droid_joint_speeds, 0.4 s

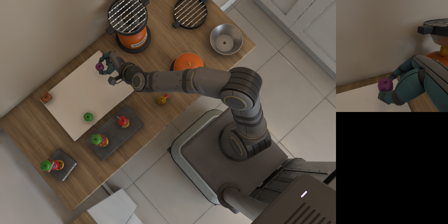R joints 12 24 39 112 56 -23 4, 580 203 91, 44 63 -64, 82 -58 0, 16, tips 13 17 105, 13 54 106, 5 37 55. Torso joints 529. Base. Camera 182 243 1084, 12 -11 -99, -66 -75 0

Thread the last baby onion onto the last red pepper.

[-0.82, -0.47, -1.10, -0.06, 0.21, 0.90, -0.21, 0.99, 0.000, 0.000, 0.000, 0.000, 0.000, 0.000, 0.000, 0.000, 0.000, -0.002, 0.000, 0.000, 0.000]
